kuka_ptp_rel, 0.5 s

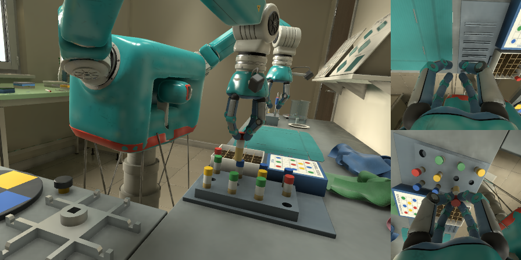R joints 115 61 -95 119 112 -75 -82, 386 -167 141, 0 0 -100, -92 38 0, 13, tips 0 -13 123, 13 0 122, 0 13 122, -13 0 123. L joints 135 63 -117 116 -53 67 24, 394 192 178, -2 -1 -100, 81 -59 -1, 21, tips 0 17 123, 17 0 123, 0 -17 123, -17 0 123. Torso joints 340. Base. Camera 508 -655 250, -42 88 -22, 89 44 8

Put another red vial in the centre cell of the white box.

R: PTP_REL {A1 4.02, A2 -16.25, A3 2.46, A4 -5.24, A5 2.73, A6 2.52, A7 11.66}
R: GRIP(0.0)
L: PTP_REL {A1 0.03, A2 -0.01, A3 -0.01, A4 0.10, A5 -0.03, A6 -0.06, A7 0.10}
L: GRIP(21.0)
